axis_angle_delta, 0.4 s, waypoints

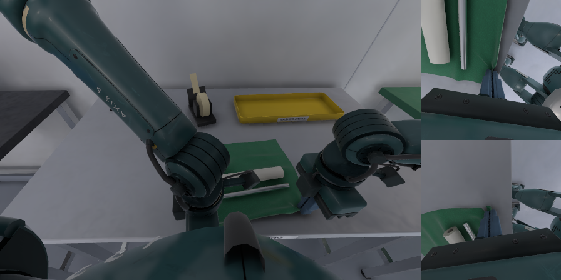R 294 -175 20, -4 0 -100, -97 -24 4, 2. L 228 44 16, 0 1 -100, -97 -23 0, 2. Base. Head 8 45. Camera 110 11 389, 70 10 -71, 14 -99 0

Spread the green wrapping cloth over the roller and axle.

right position: -1.6 -0.5 0.2; rotation: -0.34 0.94 0.00 4.2; gripper: 0.0
left position: 0.0 0.0 0.6; rotation: -0.16 0.97 -0.18 2.1; gripper: 0.0
base: 0.0 0.0 0.0
